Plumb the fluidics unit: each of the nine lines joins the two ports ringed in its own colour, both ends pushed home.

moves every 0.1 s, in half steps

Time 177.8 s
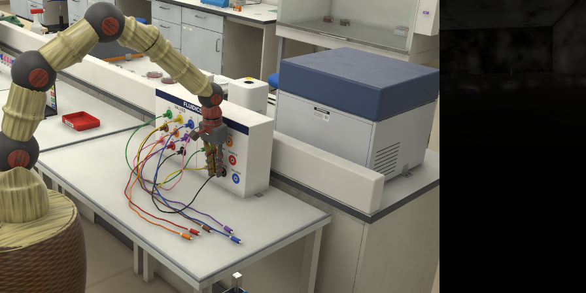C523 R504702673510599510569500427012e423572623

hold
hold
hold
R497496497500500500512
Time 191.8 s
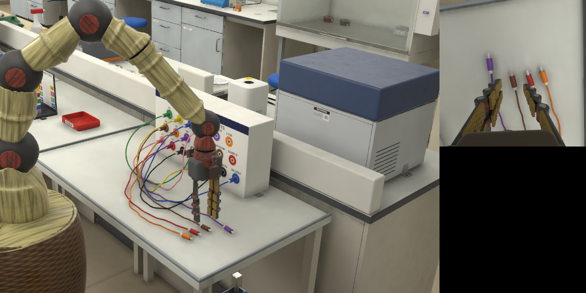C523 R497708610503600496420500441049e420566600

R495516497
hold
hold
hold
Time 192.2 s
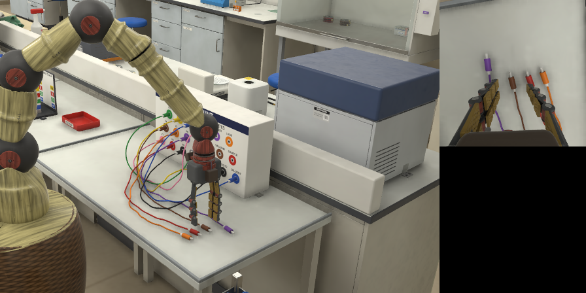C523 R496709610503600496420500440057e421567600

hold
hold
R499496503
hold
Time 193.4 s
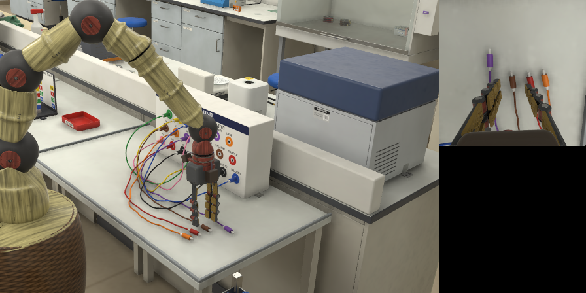C523 R496710610504600496428500431045e421567600

R494502500502486499500
R494502500502488499500
R498508501500492500500
R498514501
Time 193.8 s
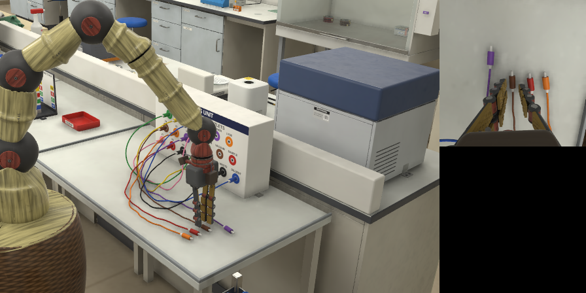C523 R495712610504600497433500426024e421567600

R498518501
R497514499
R496510499
R496504501
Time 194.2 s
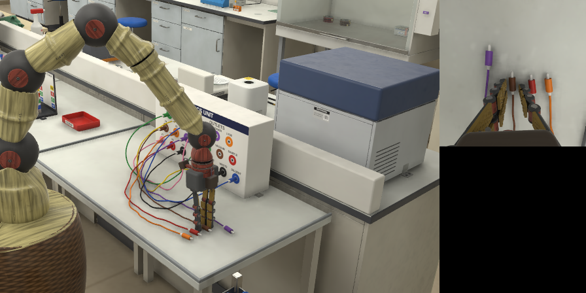C523 R495715610504600497433500426024e423569600

hold
hold
R496502499500500500476
hold
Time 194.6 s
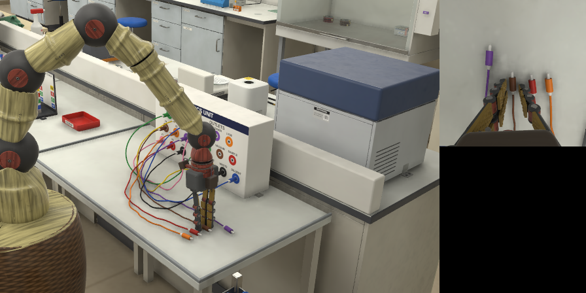C523 R495715610504600497433500426024e423569600

R496502499
hold
hold
hold
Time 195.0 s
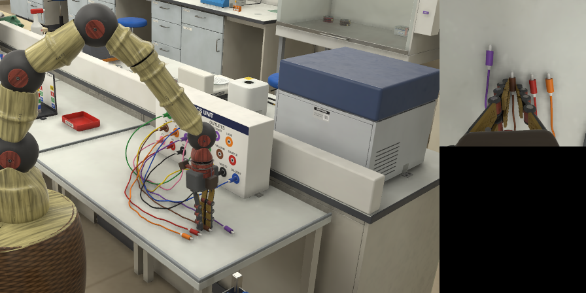C523 R496715610504600497433501426013e423569600

hold
hold
hold
hold
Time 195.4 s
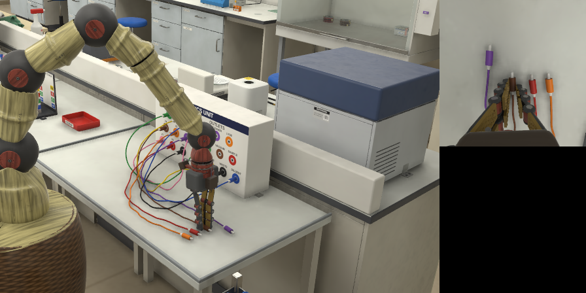C523 R496715610504600497433501426012e423569600

hold
hold
hold
hold
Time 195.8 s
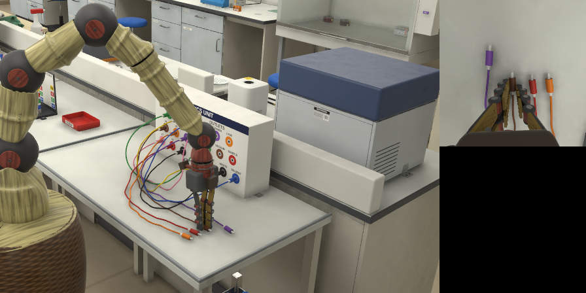C523 R496715610504600497433501426012e423569600

R494488502
R494472506
R496450525500494500500
R493436542500484500500
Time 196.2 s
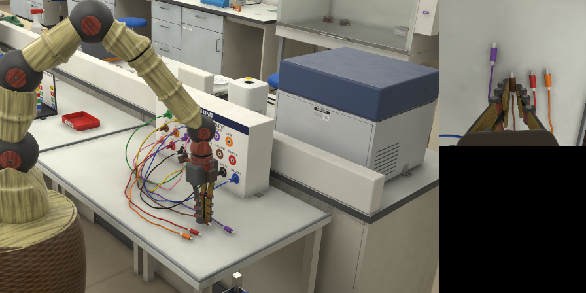C523 R495709613504600497435500424012e420567600

R493436561500466500500
R493448568500448500500
R495462573500440500500
R495468573501438502500
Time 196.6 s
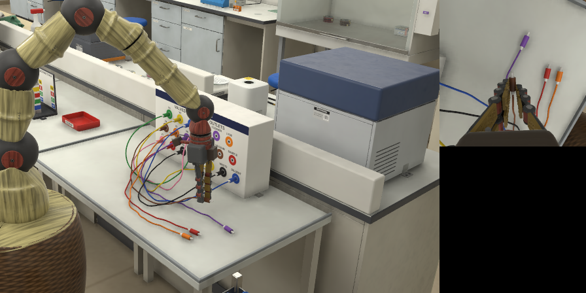C523 R494700627505600498466500406012e414563604

R496472575501436502500
R498472575502436499500
R498474575502438499500
R495474573502438499500
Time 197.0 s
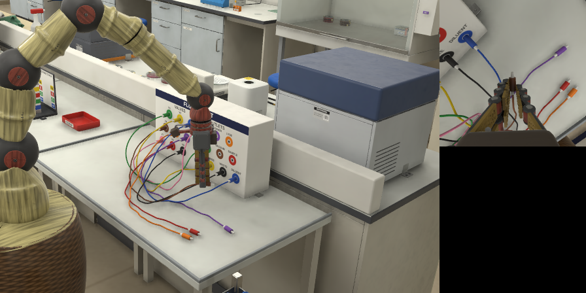C523 R493696641505600500505500400012e413562609

R496474575500436500500
R496474575500436500500
R498476575500438500500
R502474575502440499500
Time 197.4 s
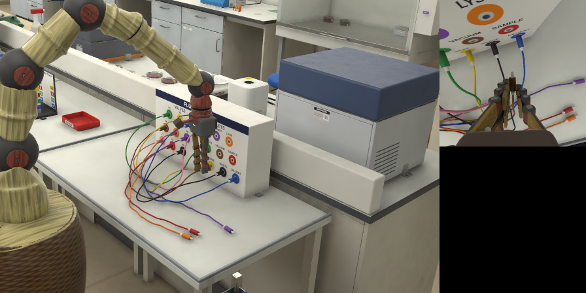C523 R493690658505600502553499415012e413563615

R507476578503452501500
R513478578503468501500
R518484559500484500500
R516490537
